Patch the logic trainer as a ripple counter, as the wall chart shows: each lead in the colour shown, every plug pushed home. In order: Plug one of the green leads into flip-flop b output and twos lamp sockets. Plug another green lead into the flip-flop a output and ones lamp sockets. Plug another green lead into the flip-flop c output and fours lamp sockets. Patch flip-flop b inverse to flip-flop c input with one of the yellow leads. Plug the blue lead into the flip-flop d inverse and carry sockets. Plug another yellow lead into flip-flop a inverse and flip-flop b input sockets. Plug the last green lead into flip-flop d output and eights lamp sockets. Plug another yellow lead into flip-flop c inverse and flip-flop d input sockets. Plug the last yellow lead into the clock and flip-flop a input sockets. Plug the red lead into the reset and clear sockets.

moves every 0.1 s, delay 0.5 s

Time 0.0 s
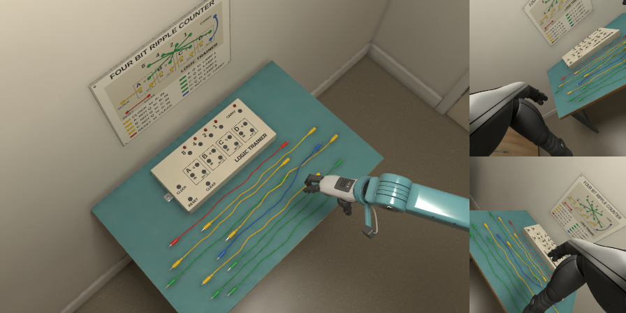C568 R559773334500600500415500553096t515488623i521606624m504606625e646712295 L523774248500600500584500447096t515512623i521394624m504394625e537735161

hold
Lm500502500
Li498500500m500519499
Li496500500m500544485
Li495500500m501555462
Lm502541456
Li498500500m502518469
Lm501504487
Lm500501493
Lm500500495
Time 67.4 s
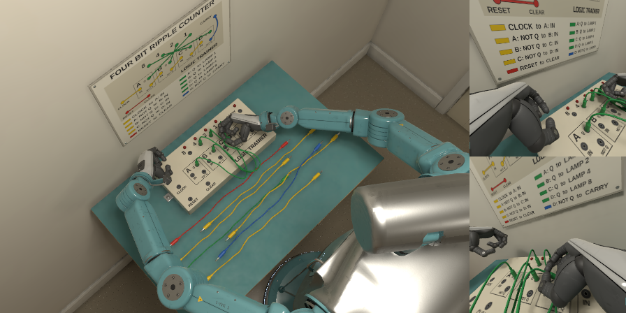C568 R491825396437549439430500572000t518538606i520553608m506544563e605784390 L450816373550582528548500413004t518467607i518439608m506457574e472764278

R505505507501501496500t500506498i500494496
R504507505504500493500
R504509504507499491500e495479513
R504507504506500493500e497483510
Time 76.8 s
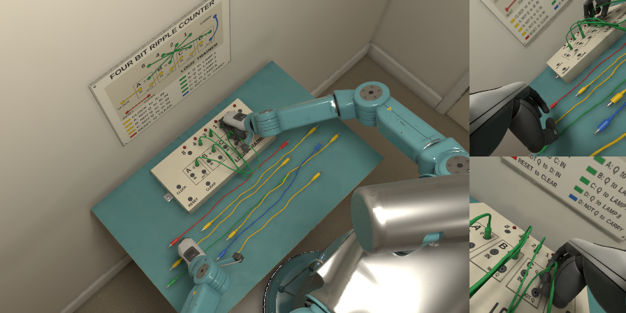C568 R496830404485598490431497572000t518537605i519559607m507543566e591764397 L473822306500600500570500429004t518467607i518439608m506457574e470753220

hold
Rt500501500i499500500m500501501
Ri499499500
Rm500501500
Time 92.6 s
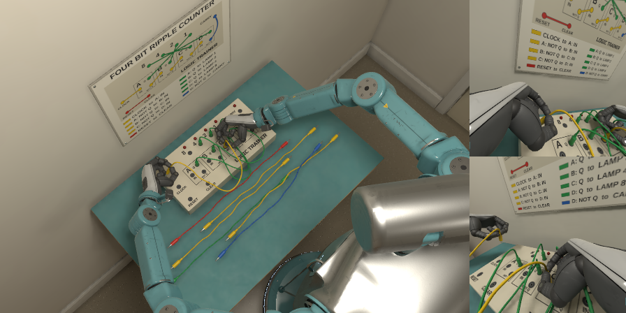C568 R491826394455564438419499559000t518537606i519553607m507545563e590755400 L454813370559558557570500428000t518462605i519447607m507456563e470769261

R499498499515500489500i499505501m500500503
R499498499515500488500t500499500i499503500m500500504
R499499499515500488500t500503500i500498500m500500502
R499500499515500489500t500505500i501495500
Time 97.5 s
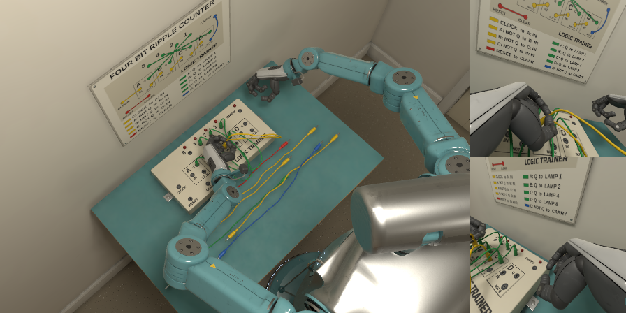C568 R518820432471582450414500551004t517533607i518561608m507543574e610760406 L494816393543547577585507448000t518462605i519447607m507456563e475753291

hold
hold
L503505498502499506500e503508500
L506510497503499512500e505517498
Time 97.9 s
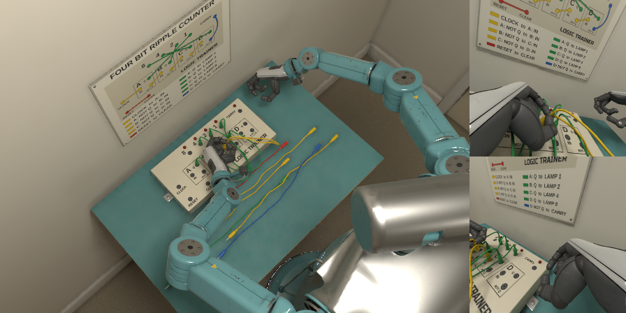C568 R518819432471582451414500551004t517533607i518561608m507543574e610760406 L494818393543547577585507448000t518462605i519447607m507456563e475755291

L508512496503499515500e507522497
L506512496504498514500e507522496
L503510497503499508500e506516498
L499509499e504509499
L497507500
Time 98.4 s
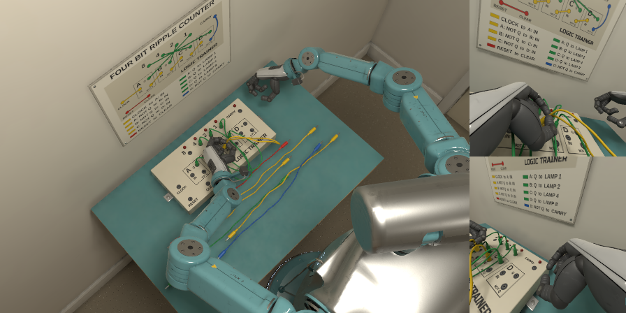C568 R518819432471582451414500551004t517533607i518561608m507543574e610760406 L494819392541548578585510449000t518462605i519447607m507456563e476756291

L498507500500500500500
L499505500
hold
L498500499499500499500
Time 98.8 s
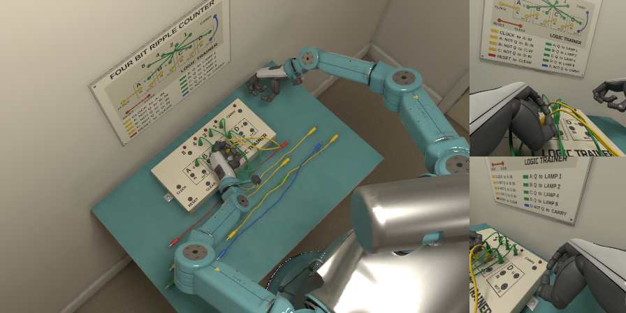C568 R518819432471582451414500551004t517533607i518561608m507543574e610760406 L496824391531551580583528451000t518462605i519447607m507456563e479765289

L495498498498500497500
L492496496496500495500
L489495495494499493500
L487496494494499492500
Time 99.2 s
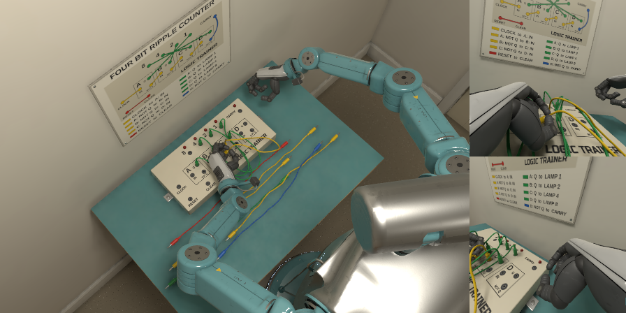C568 R518819432471582451414500551004t517533607i518561608m507543574e610760406 L496826391531551580582528451000t518462605i519447607m507456563e479766289

L487498494494500492500
L489501495495500494500
L492505496495500497500
L495508496492500500500e499486508
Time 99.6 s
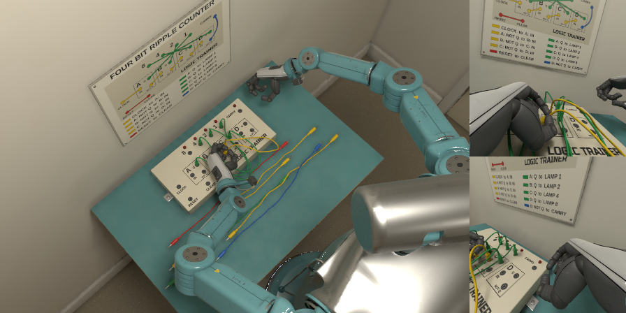C568 R518819432471582451414500551004t517533607i518561608m507543574e610760406 L495826390533552579583523450000t518462605i519447607m507456563e478764288

L496510496489499503500e504471522
L496509497492499503500e506475522
L497506497496499501500e503490509
hold
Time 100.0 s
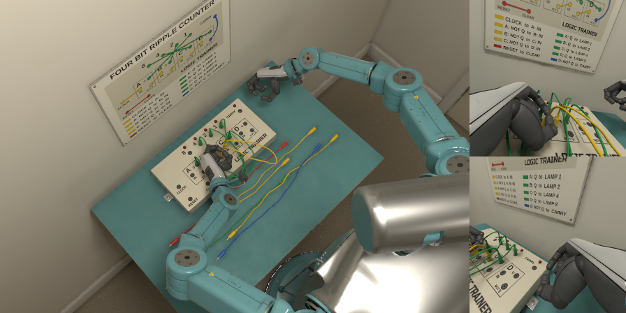C568 R519819432471582451414500551004t517533607i518561608m507543574e610760406 L491824388538555575585510449000t518462605i519447607m507456563e474759286

hold
L498506498
hold
hold
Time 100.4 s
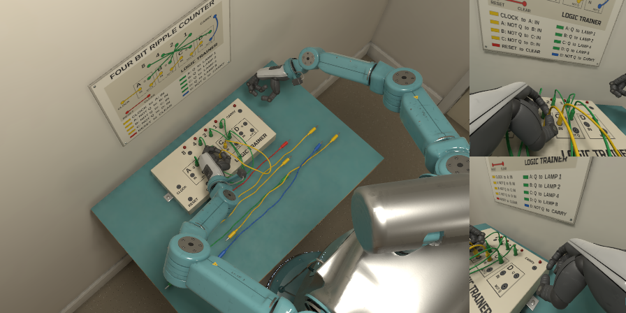C568 R519819432471582451414500551004t517533607i518561608m507543574e610760406 L490825387536563569585507449000t519462605i519446607m507456563e475750292

hold
hold
R509498493504501497500 L500502499500500500500t499495498m500499501
R520496484507502495500 L501499500500501500500t499499499i500500499m500500505e502492506
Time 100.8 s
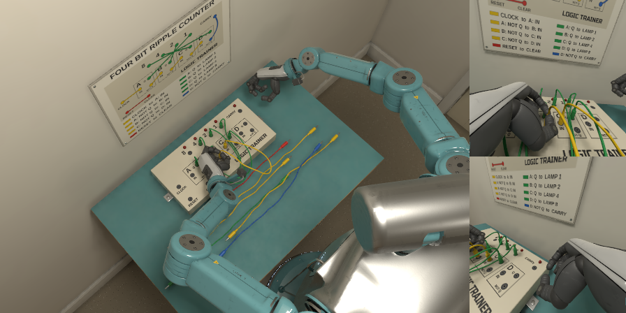C568 R519819432471582451414500551004t517533607i518561608m507543574e610760406 L489826387536564568586507449000t519462605i519446607m507456563e475750292

R529494477509503493500 L500497500496505502500t499504501i499494500m500500508e505480513
R533494473510503492500 L497497500493510504500t499505501i499493500m499499508
R533493471510503492500 L496497500491512505500t499505501i498493500m499500507
R532495470509503492500 L497499500491511506500i499494501m499501506
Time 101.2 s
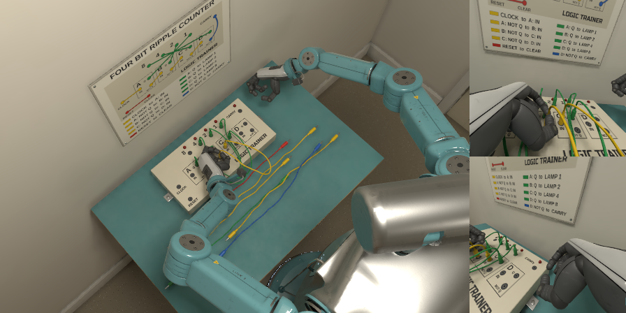C568 R519819432471582451414500551004t517533607i518561608m507543574e610760406 L489826387536564568586507449000t519462605i519446607m507456563e475750292

R532497471510503492500 L499499501492512507500t500501500i499495501m500500504
R535499471511504492500 L499499502492513507500m500500503
R536501470511504491500 L499499502491514508500i499497501
R535506470511504491500 L500499502491514509500
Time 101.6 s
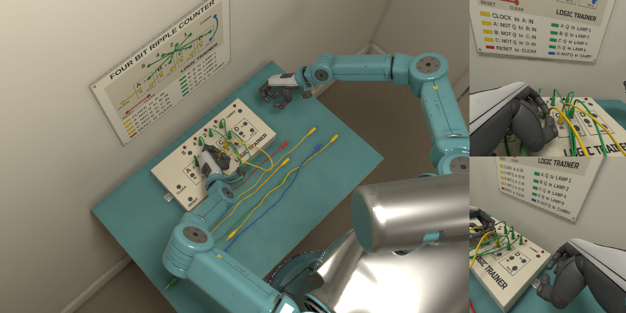C568 R530817424477590464416501555004t517533607i518561608m507543574e626747410 L489825387539568562581507442001t518465606i519442607m507456570e476743295

R533510472510503492500 L500499502492514509500i499498501
R529512476509502494500 L501499503492515509500
R523511481507502495500 L502499503493515510500i499499501m500500499
R516509487504501496500 L502499503494515510500
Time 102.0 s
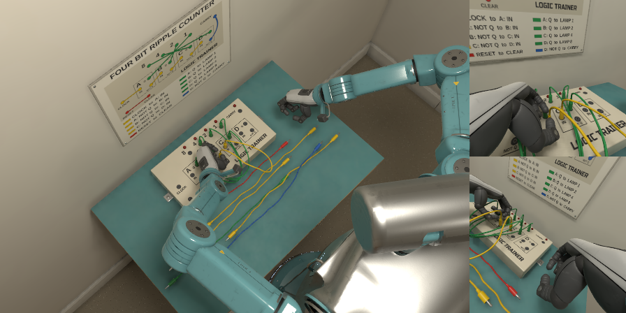C568 R545816412486597480420501559004t517533607i518561608m507543574e639741409 L489825386542579546569505428005t518468606i518438607m506456576e477737298

R509506492502500498500e499501500 L503499504495514509500t500495500i500504500m500500498
R504503497501500499500 L503500504496511507500i501505500
L504501503497508505500i501505500
R500500500 L505502502498507504500i501505500
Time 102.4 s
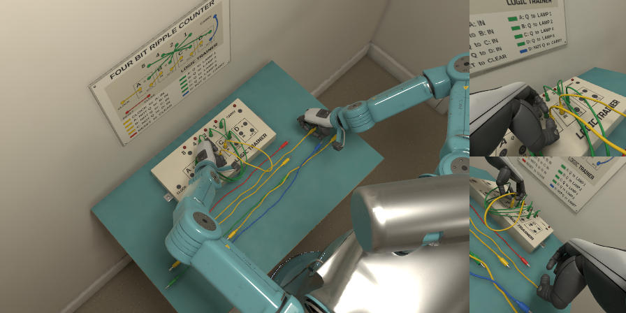C568 R560820401496600496423500564004t517533607i518561608m507543574e647744407 L488825385538588527552503415006t518468606i518437608m506456576e480733301

L505502501498507504500i501504500
L504502501497507505500t500499500i500504500
L503501501497510508500t500498500i500504500e503501503
L502501501497512509500t500500499i500502499
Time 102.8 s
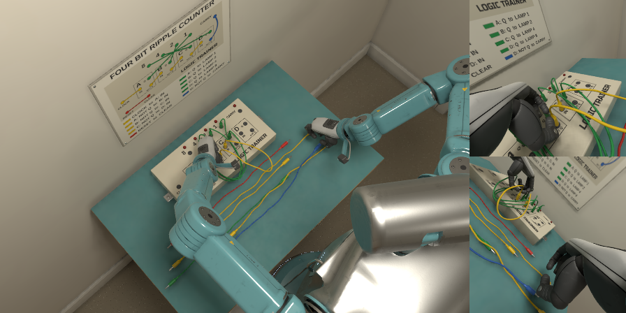C568 R565822397500600500424499565004t517533607i518561608m507543574e647746406 L487825385529595513535502406000t518464606i518442608m506457574e483731304

L501501500498508506500t501496497i501505497m500500498
L501503500t501492495i502508495m500500497
L501508499m500500497e498508498
L501513498i501509496m500500497e498513499
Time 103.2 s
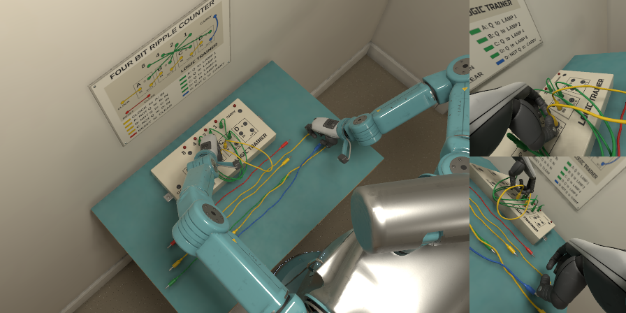C568 R565822397500600500424500565004t517533607i518561608m507543574e647746407 L488825385525597508527501404000t518463606i519446608m506457574e484731305

L501517497m500500497e499514499
L501521495m500500497e500516501
L502523494m500500497e500516500
L502521495
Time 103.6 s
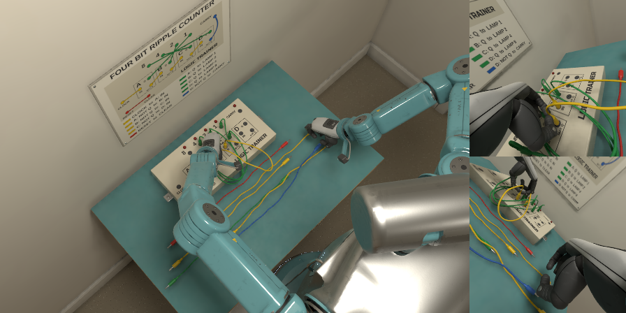C568 R565822397500600500424500565004t517533607i518561608m507543574e647745406 L488825386517599503516501401000t518462606i521447607m506457572e483733305

L503521494m500500497
hold
L503520494
Li500508497m500499498
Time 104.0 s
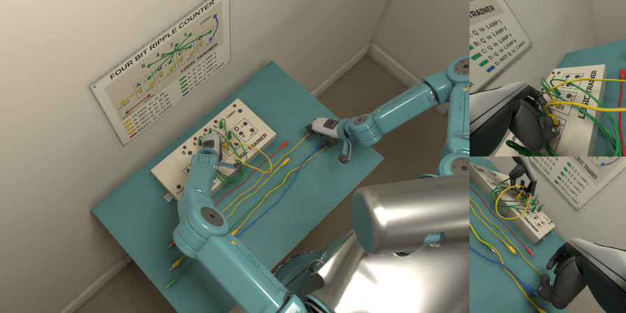C568 R565822397500600500424500565004t517533607i518561608m507543574e647745406 L487828386516599505516502401000t517463605i521447607m506457568e483735304

hold
hold
R499500502 Lt500493499i496505499
R498501503 Lt500495500i495503500m500500501
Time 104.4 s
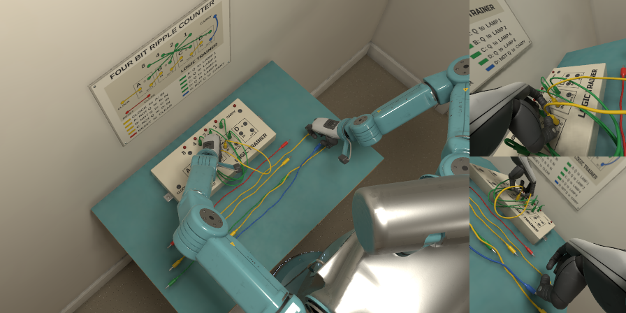C568 R565822397500600500424500565004t517533607i518561608m507543574e647746406 L487828386516598506516503401000t517464604i521447606m506457565e483736304

Lm500500503
hold
R499500501 Lt501496501m500501503
hold
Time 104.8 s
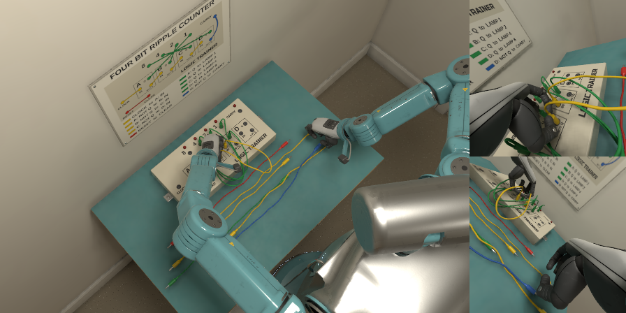C568 R565822397500600500424500565004t517533607i518561608m507543574e647746407 L487828386516598506516503401000t518464604i525448606m506455564e482737304

hold
hold
L502509497498500500500i500503500m500500502
R499501501 L501501500500500500500t501499502i500500501m500499504
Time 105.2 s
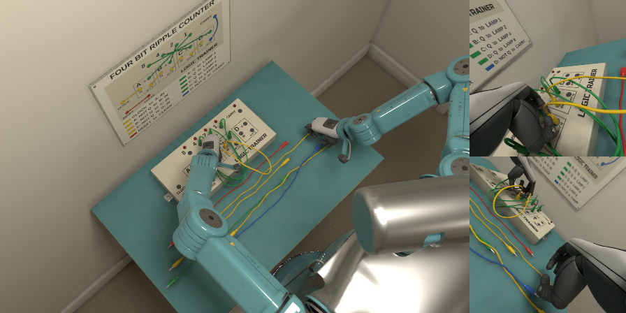C568 R565822397500600500424500565004t517533607i518561608m507543574e647746407 L487828386516598506516503401000t517463604i519446606m506456565e483736304

L501498501t501503502i499495501m500500505e499498499
L500496501t501504501i499493500m500500505e497500497
L497486500500498500500m499500505e495492495
L494477499499497500500t500502500e494483492
L494478495499497500500e501475499
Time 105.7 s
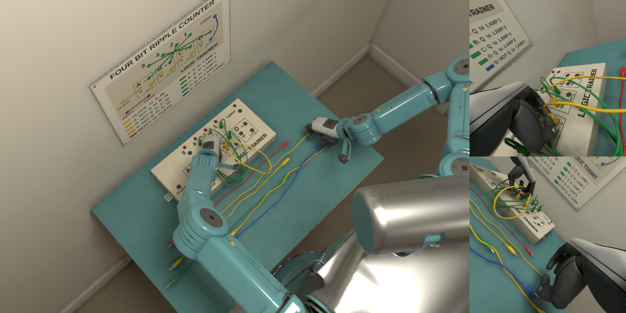C568 R565822397500600500424500565004t517533607i518561608m507543574e647746407 L487828386516599505516503401000t517463605i519446607m507457567e483735304

L495486490499496501500e505473501
L496490489499495501500e499480496
L497490489499494501500e490491487
L496490489499494501500e486496483
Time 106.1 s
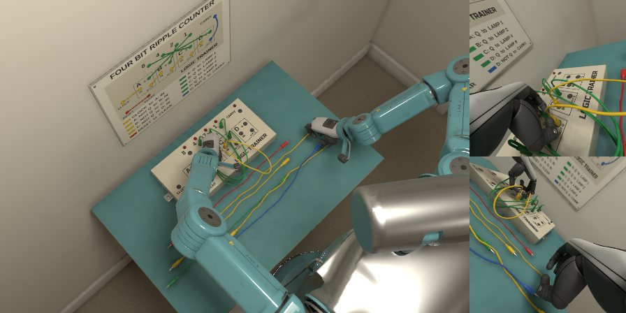C568 R565822397500600500424500565004t517533607i518561608m507543574e647746407 L487825386516599506517503401002t518466606i518440607m506457573e482733303

L497492482499493501500e479504475
L501497466498490502500e470513460
L503500453498487503500e467522450
L503500448498485503500e474519453
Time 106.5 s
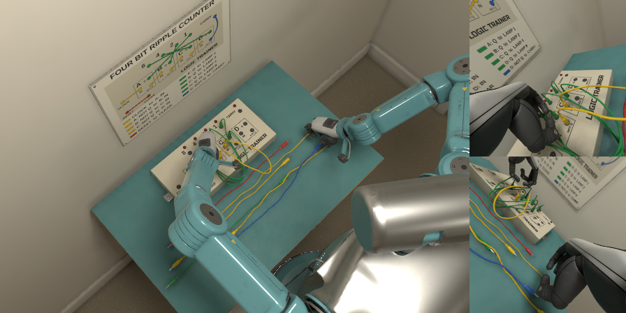C568 R565822397500600500424500565004t517533607i518561608m507543574e647745407 L484817383514599505522502403004t518467606i518440607m506457575e482723302

L503501448498485503500
L504503447497485503500
R500500500 L504506446497485503500
L504510446497486503500e494508475
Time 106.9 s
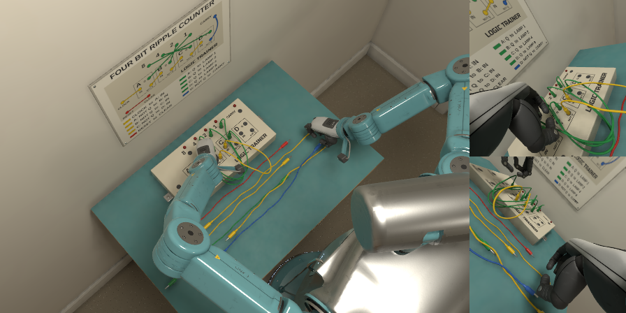C568 R565822397500600500424500565004t517533607i518561608m507543574e647746407 L484814371511599505536500407004t518467606i518439607m506457575e469728284

L505513448496487503500e495515475
L505515453496488502500e496520476
L503515461497490502500
L502512472498494502500
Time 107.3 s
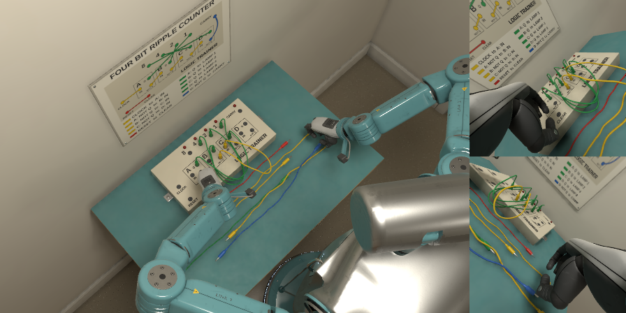C568 R565822397500600500424500565004t517533607i518561608m507543574e647746407 L485814351506600505554501416004t518467606i518439607m506457575e464731272

L502507483499496501500e500511489
L501504492e500508493
hold
hold
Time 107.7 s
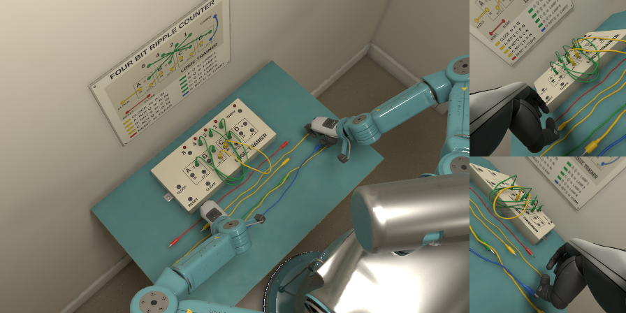C568 R565822397500600500424500565004t517533607i518561608m507543574e647746407 L487819329502600502570500429004t518467606i518439607m506457575e462737260

hold
L500500500
hold
hold
